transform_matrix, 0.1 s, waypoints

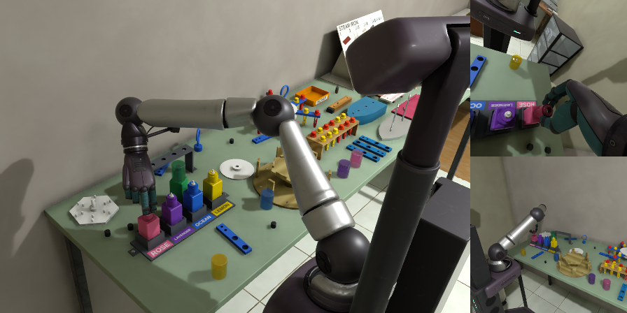R 531 145 132, -1 0 -100, -85 52 0, 22, tips 15 25 124, 24 61 125, 5 63 125, -10 42 56, -22 42 51. Base. Camera -188 667 880, 53 -63 -56, -74 -67 5
matrix: -0.524 -0.852 -0.006 0.531 -0.852 0.524 -0.001 0.145 0.004 0.004 -1.000 0.132; gripper: 0.022; thumb: 0.015 0.025 0.124; index: 0.024 0.061 0.125; middle: 0.005 0.063 0.125; ring: -0.010 0.042 0.056; little: -0.022 0.042 0.051
base: 0.000 0.000 0.000

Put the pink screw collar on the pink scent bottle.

matrix: -0.528 -0.849 -0.005 0.531 -0.849 0.528 -0.004 0.145 0.006 0.002 -1.000 0.116; gripper: 0.008; thumb: 0.017 0.043 0.119; index: 0.022 0.051 0.122; middle: 0.005 0.055 0.122; ring: -0.010 0.041 0.057; little: -0.021 0.042 0.051
